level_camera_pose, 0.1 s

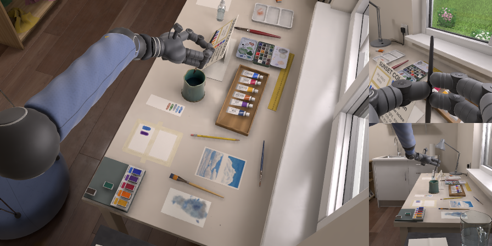R 111 837 798, 87 34 35, 36 1 -93, 0, tips 0 -12 158, 15 8 161, -15 9 161. Base. Camera 1823, 3 85 52, 100 -4 0
R528709450587534535536501407000t500500500i500500500m500500500 B500500500

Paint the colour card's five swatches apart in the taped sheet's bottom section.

R528716450t500519481i500488493m500491498
